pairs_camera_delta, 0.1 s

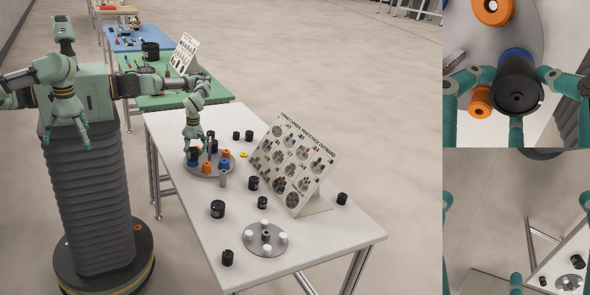R -489 -33 1062, -5 85 52, 93 -15 34, 142, tips 0 -82 147, 71 41 147, -71 41 147. L -131 22 1471, -6 86 51, -41 45 -79, 50, tips 0 33 146, 28 -16 146, -29 -17 146. Base. Camera 866, 5 -86 -52

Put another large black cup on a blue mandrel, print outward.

R: position x=+0 y=+0 z=+0 index index_x=+0 index_y=+0 index_z=+0 middle middle_x=+0 middle_y=+0 middle_z=+0 | L: position x=-1 y=+15 z=+10 rotation rx=-0.1 ry=+0.1 rz=+0.0 grip=-15 thumb thumb_x=+0 thumb_y=-14 thumb_z=-5 index index_x=-17 index_y=+10 index_z=-7 middle middle_x=+19 middle_y=+11 middle_z=-7 | base forward=+0 left=+0 turn_left=+0.0
